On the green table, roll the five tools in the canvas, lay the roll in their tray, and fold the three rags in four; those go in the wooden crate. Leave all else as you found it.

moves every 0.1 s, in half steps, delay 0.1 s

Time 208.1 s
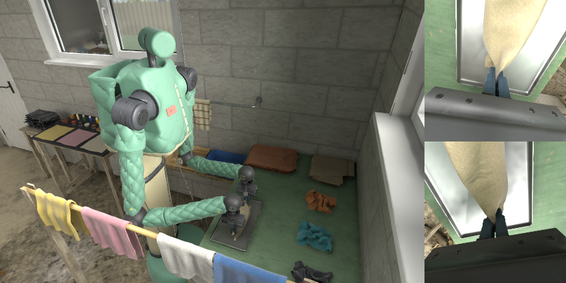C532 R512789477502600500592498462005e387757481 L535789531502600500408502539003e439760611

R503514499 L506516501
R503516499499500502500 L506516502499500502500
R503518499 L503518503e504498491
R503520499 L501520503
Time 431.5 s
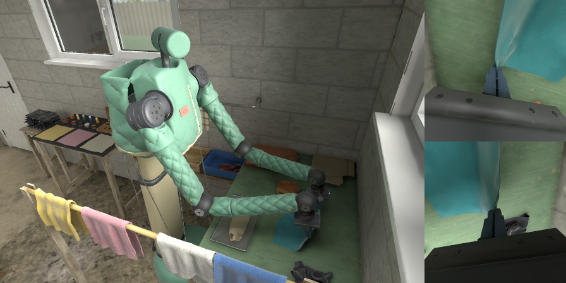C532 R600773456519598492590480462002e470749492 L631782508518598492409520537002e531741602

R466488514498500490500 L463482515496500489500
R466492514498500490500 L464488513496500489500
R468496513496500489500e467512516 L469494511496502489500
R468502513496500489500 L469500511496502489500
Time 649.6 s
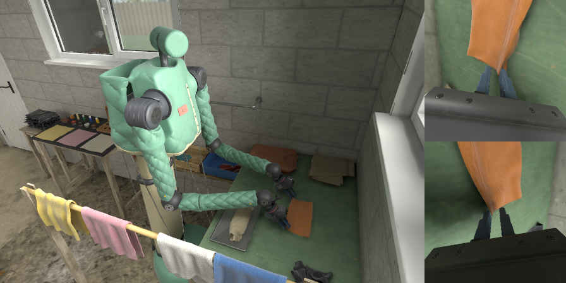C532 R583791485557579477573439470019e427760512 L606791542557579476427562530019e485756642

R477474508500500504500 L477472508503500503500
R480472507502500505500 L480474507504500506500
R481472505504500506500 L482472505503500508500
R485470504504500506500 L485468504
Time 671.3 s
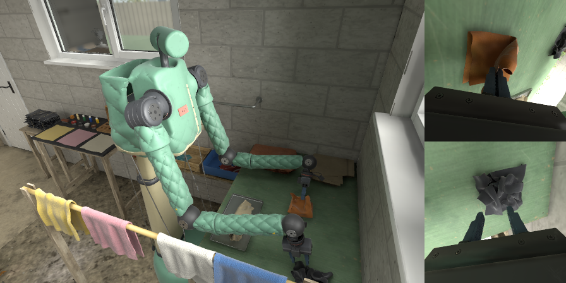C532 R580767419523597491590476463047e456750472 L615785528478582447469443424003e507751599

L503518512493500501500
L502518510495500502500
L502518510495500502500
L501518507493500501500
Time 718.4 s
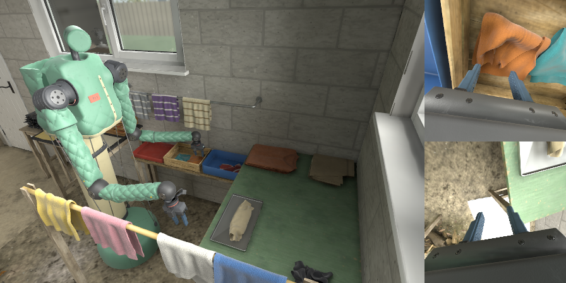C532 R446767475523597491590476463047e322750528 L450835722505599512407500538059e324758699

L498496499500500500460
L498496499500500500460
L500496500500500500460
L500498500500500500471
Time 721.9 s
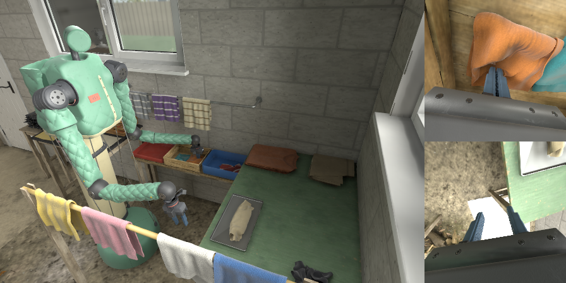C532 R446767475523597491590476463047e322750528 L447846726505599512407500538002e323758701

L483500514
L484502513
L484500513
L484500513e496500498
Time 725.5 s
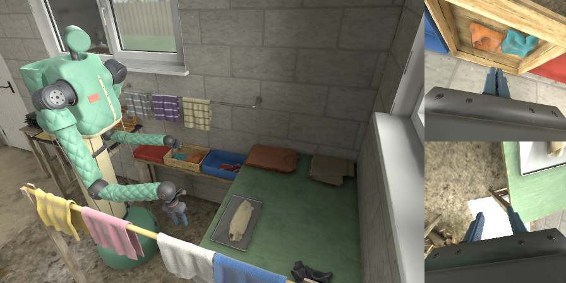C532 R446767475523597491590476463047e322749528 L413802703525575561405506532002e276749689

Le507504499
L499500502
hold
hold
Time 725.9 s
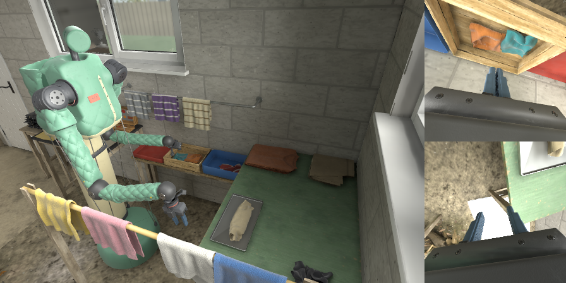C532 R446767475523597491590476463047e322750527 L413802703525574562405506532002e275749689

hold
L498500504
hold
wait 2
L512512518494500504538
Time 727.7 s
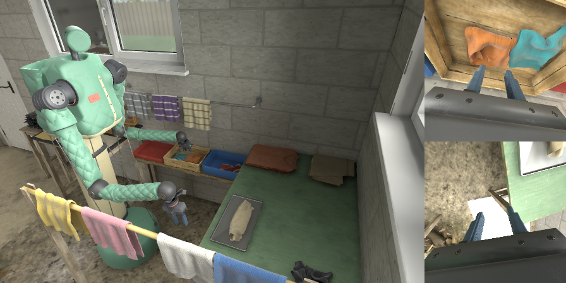C532 R446767475523597491590476463047e322750528 L428822722514592536407500538040e295753706

L521538531484500506500
L520536530484500506500
L517534527485500504500
L512530518483500504500
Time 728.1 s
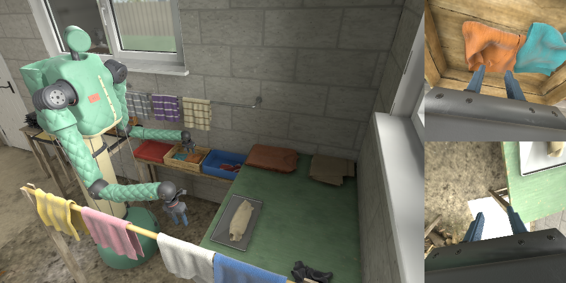C532 R446767475523597491590476463047e322750528 L433832730509596524407499538040e305753712

L503528508484500506500
L501524503e526504496
L500520500497500501500
L497520497
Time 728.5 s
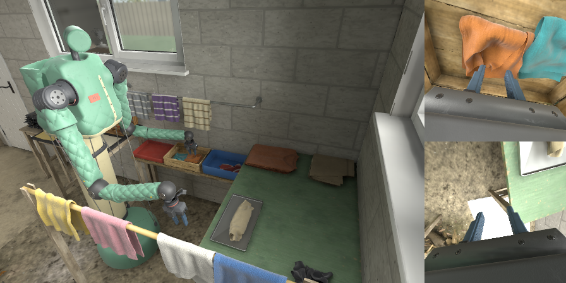C532 R446767475523597491590476463047e322750528 L435837732506598516407500538040e309753713

L498518499
L498516499
L499514502
L497512501
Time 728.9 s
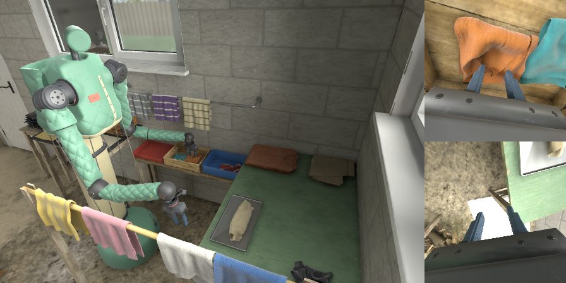C532 R446767475523597491590476463047e322749528 L435842731506598516407500538040e310754712

L498510499
hold
hold
hold
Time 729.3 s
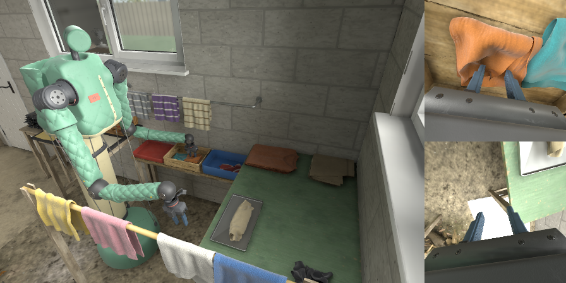C532 R446767475523597491590476463047e322749528 L435844732506598516407500538040e310754712

L498498499
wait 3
L498496499500500500494
hold
hold
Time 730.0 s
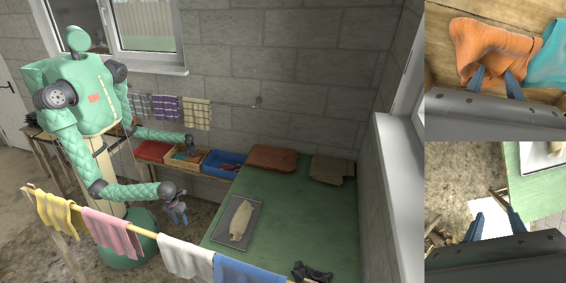C532 R446767475523597491590476463047e322749528 L435845731506598516407500538034e310754712

L498496499500500500494
hold
L498496499500500500494
hold
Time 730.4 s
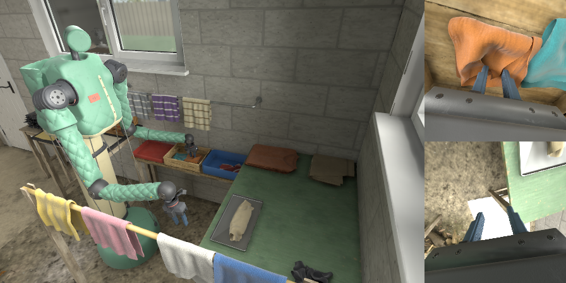C532 R446767475523597491590476463047e322749528 L435844731506598516407500538022e310754712

L498498499500500500494
hold
L498498499500500500494
hold
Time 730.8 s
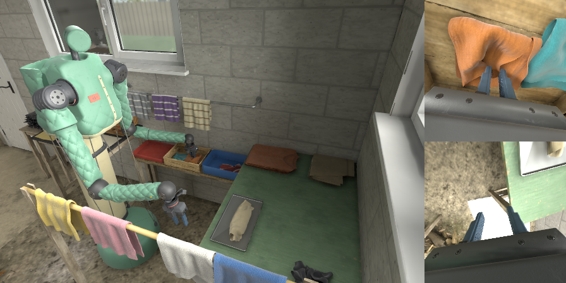C532 R446767475523597491590476463047e322749528 L435845731506599516407500538016e311754712

L498496499501500498497
hold
L498496499500500500497
hold
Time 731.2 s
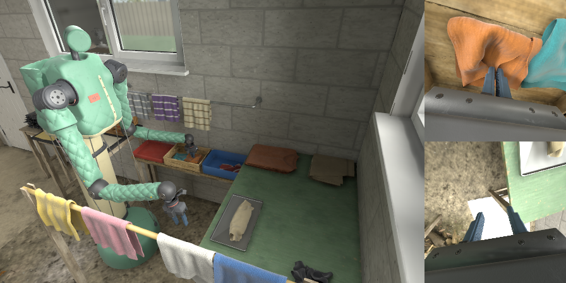C532 R446767475523597491590476463047e322749528 L434844731507598516407500538003e310754712

hold
L498498499
hold
L498498499500500500504
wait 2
L498496499
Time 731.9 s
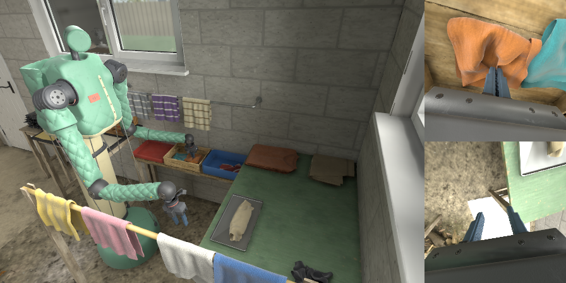C532 R446767475523597491590476463047e322749528 L435845731506598516407499538003e311754712

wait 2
L497490503
L495484507
L493484510e498500499
L493488512
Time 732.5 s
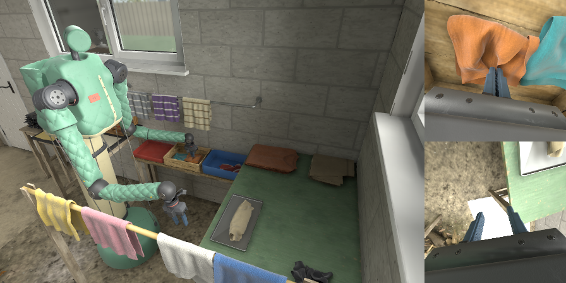C532 R446767475523597491590476463047e322749528 L434843732506598516407499538003e310754712

L493492512
L493494512
L491498511
L490498513
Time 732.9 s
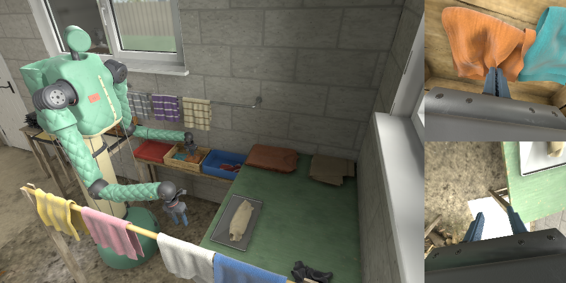C532 R446767475523597491590476463047e322749528 L433842735506599516407499538003e308753713

L489500515
L489500515
hold
L497498503
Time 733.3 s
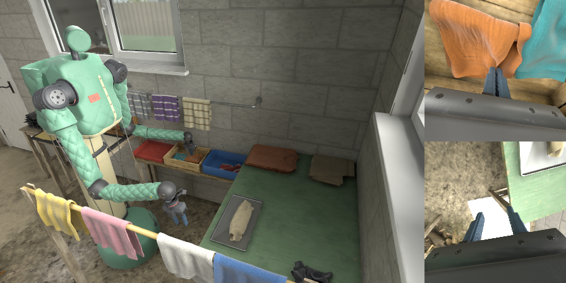C532 R446767475523597491590476463047e322749528 L431843738506598516407499538003e307752715

hold
hold
L498496499500500500528
hold
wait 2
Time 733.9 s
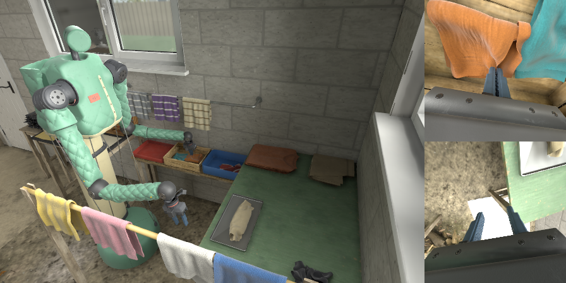C532 R446767475523597491590476463047e322749528 L431843738506599516407499538013e307752715

hold
hold
hold
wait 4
L496492500501500498500
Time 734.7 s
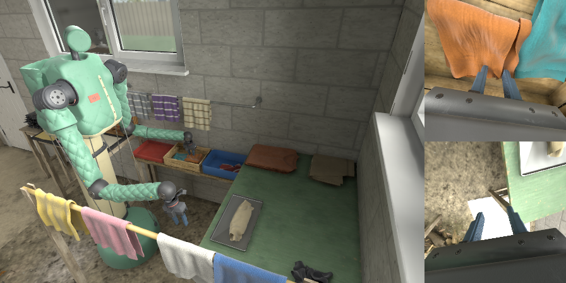C532 R446767475523597491590476463047e322749528 L431843738506599516407499538031e307752715

L493486501503500497500
L489480504505500498500
L489476504505500498500
L490472502505500498500
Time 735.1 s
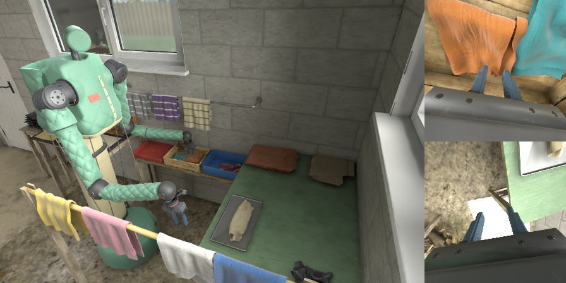C532 R446767475523597491590476463047e322749528 L430839739507598519407500538031e304752716

L492470499505500498500e490500493
L494468493509500495500e487502486
L492466488514498493500
L489462476517498492500
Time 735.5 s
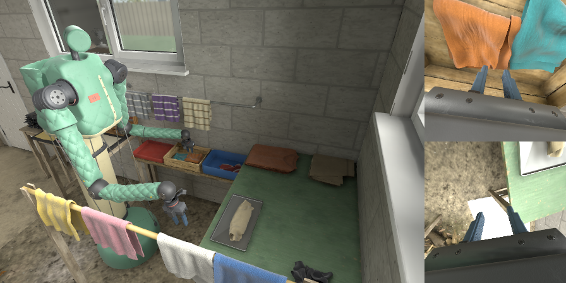C532 R446767475523597491590476463047e322749528 L428834738510596525407500537031e300751714

L485460465517498492500
L482458455517498492500
L481454453517496492500
L480456450517498492500e471504457
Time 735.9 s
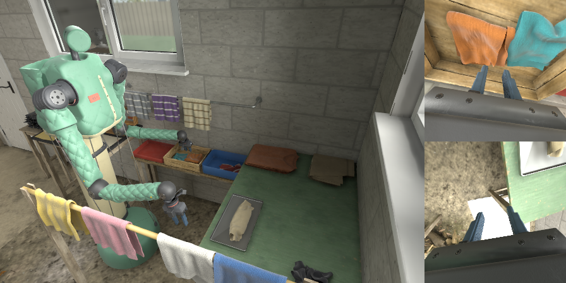C532 R446767475523597491590476463047e322749528 L426826731515593535407501536031e294751710

L478456449518498493500
L479456452517498492500
L479456454515496491500
L475458457514496493500
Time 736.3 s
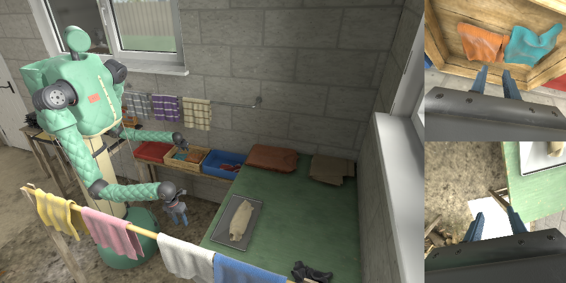C532 R446767475523597491590476463047e322750528 L421816720520586547406503534031e285751700

L471458455516496494500
L470456454517498492500e468494458
L468456453515498491500
L465456450515498491500
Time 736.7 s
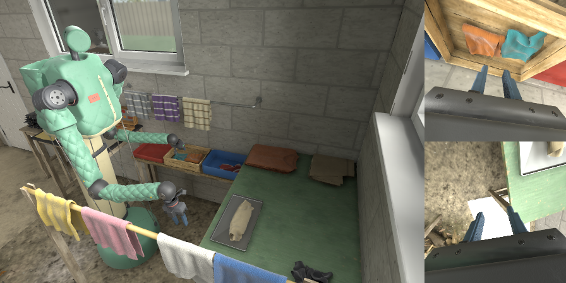C532 R446767475523597491590476463047e322750528 L416809711523580555406504533031e280750694

L467458455514496493500e473492486
L478472471509498495500e488496502
Le501500507
L499500502
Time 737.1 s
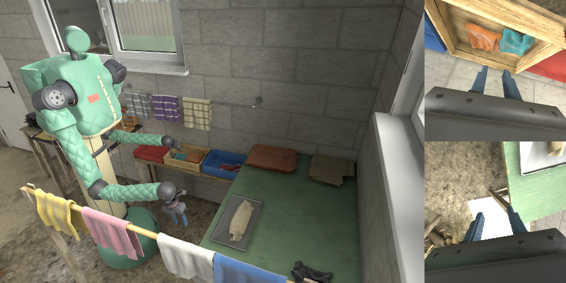C532 R446767475523597491590476463047e322750528 L410802704525574562405506532031e273748691

L501500503500500500500
L497502503500500500513
L483514514491500505500
L467528525481502509500
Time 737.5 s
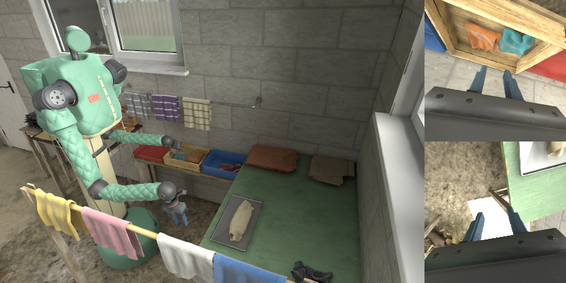C532 R446767475523597491590476463047e322750528 L410803704525575561405506532043e273748691

L462536532476504511500
L462538532476504511500
L466538529476502511500
L467538525476502511500
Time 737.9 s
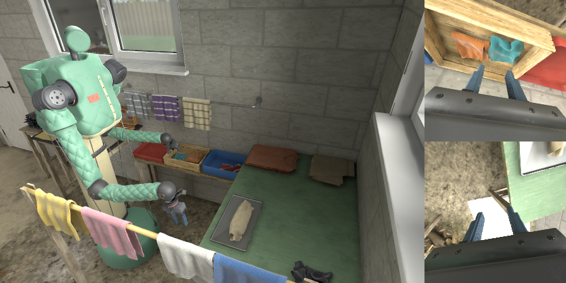C532 R446767475523597491590476463047e322750528 L403810710520586548406503533044e269745697

L473536523476504511500
L477536518476504511500
L477538518476502511500e506496527
L478540517476502509500e507498520
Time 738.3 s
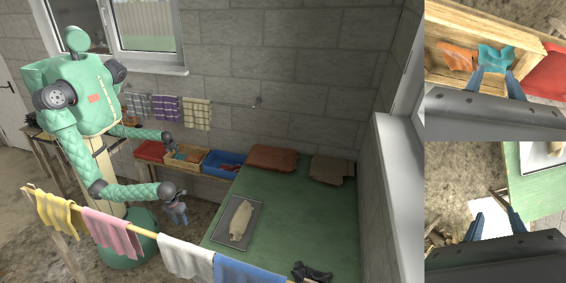C532 R446767475523597491590476463047e322749527 L397820715512595530406501535044e267742705

L479540517478502510500
L481538514478502510500
L484538513476502509500
L484538511477502508500
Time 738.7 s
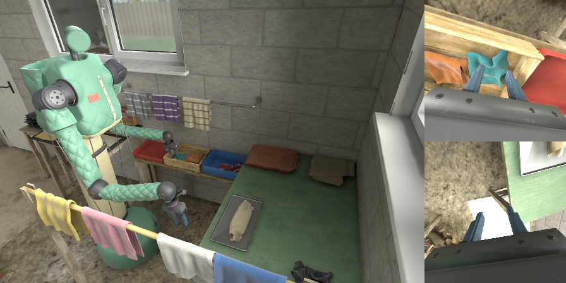C532 R446767475523597491590476463047e322750527 L394827718506599516407500536044e268741709

L489534506479504508500
L491530501479504508500e524506515
L496526500486502507500
L498524499495500502500
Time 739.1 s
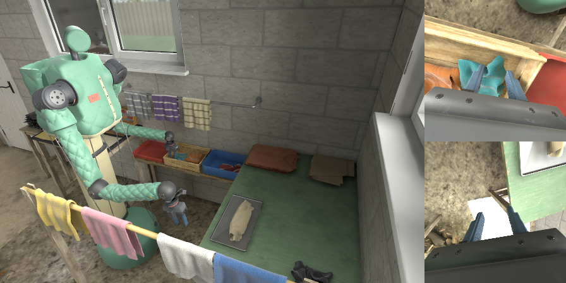C532 R446767475523597491590476463047e322749527 L392835719501600501407500538044e271741714

L498524499
L498522499
L498520499
L498516499
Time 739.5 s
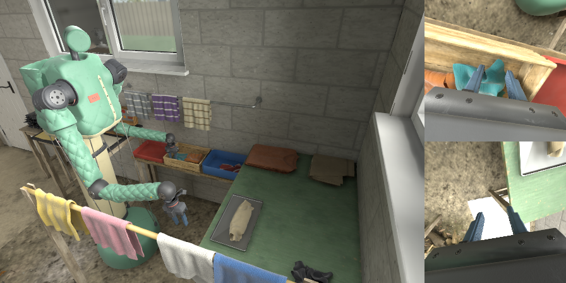C532 R446767475523597491590476463047e322749527 L392840719500600500407500538044e273742714

L498516499
L500514500
L500512500e510508491
L498510499
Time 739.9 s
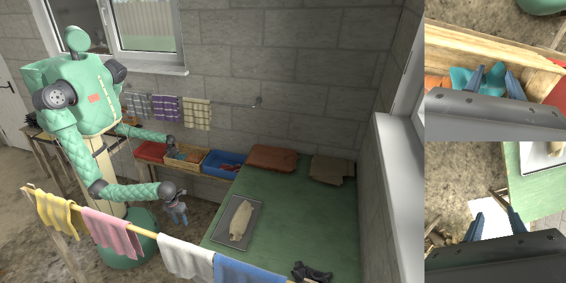C532 R446767475523597491590476463047e322749527 L392844719500600500407500538044e275743714

hold
L497500501
hold
hold
L500498500500500500494
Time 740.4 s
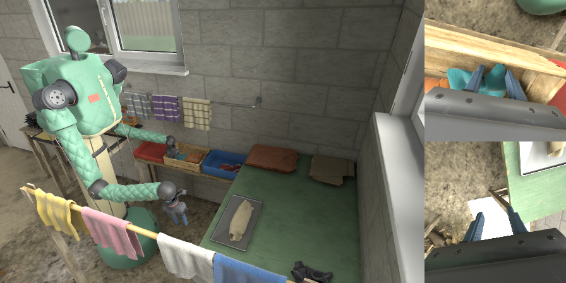C532 R446767475523597491590476463047e322750527 L392845719500600500407500538044e275743713

hold
hold
L498496499500500500494
hold
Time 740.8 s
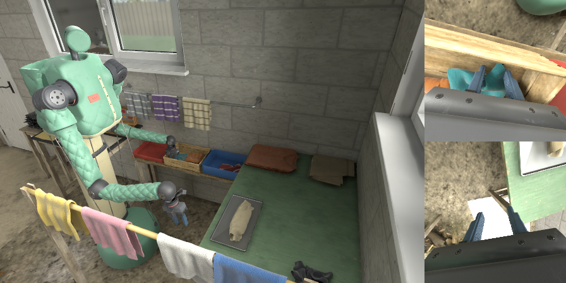C532 R446767475523597491590476463047e322750527 L392845719500600500407500538032e275744713

L497498501500500500494
L497498501
L498498499500500500494
hold
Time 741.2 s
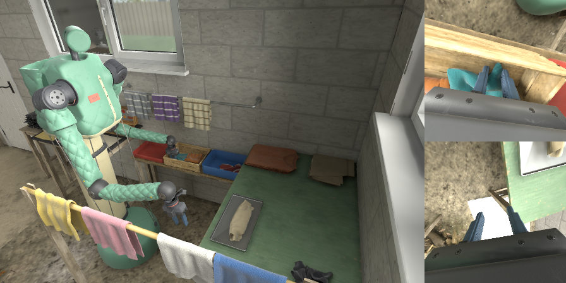C532 R446767475523597491590476463047e322750527 L392845719500600500407500538020e275743713

L498498499500500500494
hold
L497496501500500500495
hold
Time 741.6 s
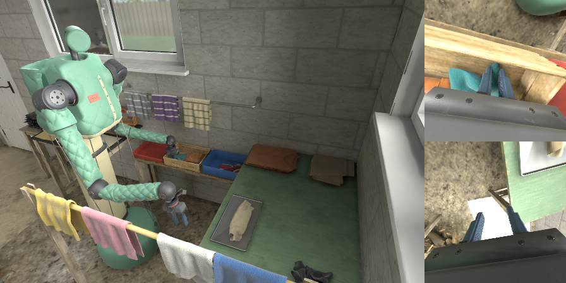C532 R446767475523597491590476463047e322750527 L392845719499600500407499538008e275743713

L500498500501500498497
hold
hold
hold
